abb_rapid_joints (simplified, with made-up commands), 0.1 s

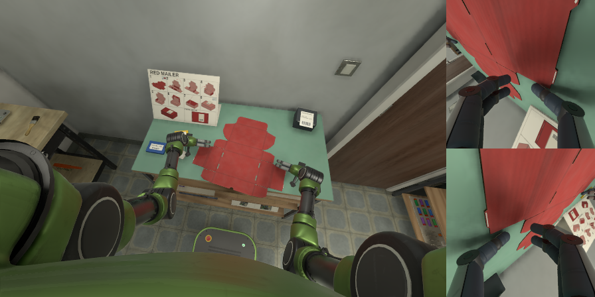R joints 15 -1 80 6 -48 -95, 557 -236 30, 52 59 -62, -18 79 59, 33, tips 0 -26 146, 12 24 147, -12 24 147. L joints 11 12 65 13 -47 -109, 617 204 30, 37 -69 -62, 36 72 -59, 34, tips 0 26 146, 12 -24 147, -12 -24 147. Torso joints 796. Base. Camera 97 11 935, 48 8 -87, 17 -99 0
T_ROB_R: MoveAbsJ [14.7,-1.4,80.5,6.0,-48.2,-95.3], v10, fine, tool0;
T_ROB_R: g_MoveTo 33.4;
T_ROB_R: Set_thumb [0.0,-26.3,145.7];
T_ROB_R: Set_index [11.5,24.3,146.6];
T_ROB_R: Set_middle [-11.5,24.3,146.6];
T_ROB_L: MoveAbsJ [11.4,11.7,64.8,12.8,-47.4,-108.9], v10, fine, tool0;
T_ROB_L: g_MoveTo 33.6;
T_ROB_L: Set_thumb [0.0,26.5,145.8];
T_ROB_L: Set_index [11.5,-24.2,146.8];
T_ROB_L: Set_middle [-11.5,-24.2,146.8];
Set_torso [796.3];
Set_base [0.0,0.0,0.0];

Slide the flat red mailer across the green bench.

T_ROB_R: MoveAbsJ [15.7,0.5,78.2,10.0,-48.7,-103.1], v200, fine, tool0;
T_ROB_R: g_MoveTo 36.2;
T_ROB_R: Set_thumb [0.0,-28.3,146.1];
T_ROB_R: Set_index [11.5,24.6,146.7];
T_ROB_R: Set_middle [-11.5,24.6,146.7];
T_ROB_L: MoveAbsJ [12.1,6.0,71.7,11.3,-48.2,-105.1], v300, fine, tool0;
T_ROB_L: g_MoveTo 36.3;
T_ROB_L: Set_thumb [0.0,28.9,146.3];
T_ROB_L: Set_index [11.5,-25.0,146.7];
T_ROB_L: Set_middle [-11.5,-25.0,146.7];
Set_base [-0.1,-0.1,0.0];
